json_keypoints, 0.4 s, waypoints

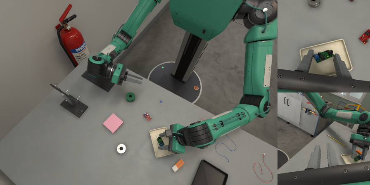R 579 -19 177, -43 87 -24, 74 49 46, 15. L 714 219 48, 32 -43 -84, -88 -47 -10, 49. Camera 874 206 768, -36 -28 -89, -62 78 0
{"right": {"points": [630.5, -123.6, 206.0, 565.7, -27.8, 169.3, 592.0, -10.4, 185.5]}, "left": {"points": [674.9, 270.2, 149.4, 683.3, 202.5, 44.8, 743.9, 234.8, 51.5]}}

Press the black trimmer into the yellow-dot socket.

{"right": {"points": [632.2, -123.2, 205.4, 566.0, -28.2, 169.3, 592.3, -10.5, 185.1]}, "left": {"points": [671.3, 269.9, 136.5, 683.8, 203.3, 33.1, 736.1, 230.4, 38.9]}}
